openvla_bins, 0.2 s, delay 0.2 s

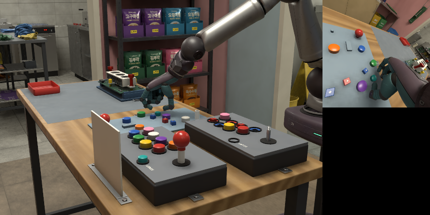R -11 12 1224, 1 96 28, -96 -7 27, 21, tips 16 22 106, 17 72 108, 7 43 74, -10 41 65, -22 39 59. Camera 363, -1 -96 -28

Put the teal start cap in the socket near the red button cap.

128 129 128 128 128 128 31 128 124 127 129 124 126 128 128 128 128 128 128 128 128 128
